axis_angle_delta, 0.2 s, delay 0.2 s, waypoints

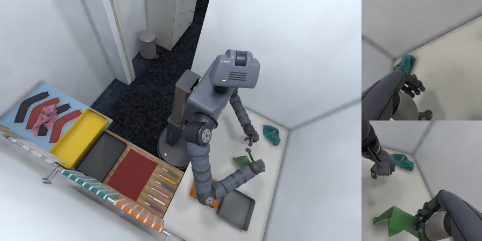R 501 -71 1029, 0 0 -100, 70 71 0, 1, tips 16 36 124, 22 53 126, 4 51 127, -13 47 122, -28 49 110. L 469 154 892, 0 0 -100, -90 -43 0, 40, tips 15 -19 124, 21 -75 125, 4 -74 125, -12 -75 122, -28 -77 109. Base. Camera 48 -497 2085, -10 38 -92, 85 51 12

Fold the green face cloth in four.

right position: 0.7 -3.1 5.0; rotation: 0.05 0.03 -1.00 8.5; gripper: 0.0; thumb: 0.7 4.6 -2.8; index: -0.4 -2.7 -1.5; middle: 0.1 -1.6 -1.0; ring: 0.0 0.1 0.0; little: 0.0 0.0 0.0
left position: 0.0 0.0 0.0; rotation: 0.11 -0.02 0.99 0.3; gripper: 4.1; thumb: 0.0 0.0 0.0; index: 0.0 0.0 0.0; middle: 0.0 0.0 0.0; ring: 0.0 0.0 0.0; little: 0.0 0.0 0.0
base: 0.0 0.0 0.0
